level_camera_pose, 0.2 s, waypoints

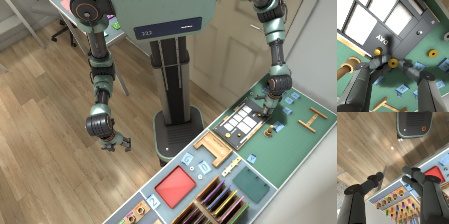R -297 866 323, 0 100 0, 99 0 12, 41, tips 0 -30 145, 12 28 147, -12 28 147. L 409 1025 565, 0 100 0, 20 0 98, 13, tips 0 18 145, 12 -13 147, -12 -11 147. Base. Camera 1069, -8 87 49, 100 10 0
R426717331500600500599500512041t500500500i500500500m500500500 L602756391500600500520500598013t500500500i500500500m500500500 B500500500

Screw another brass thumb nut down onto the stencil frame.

L602756391500600500520500598000t500498499i500503499m500502499
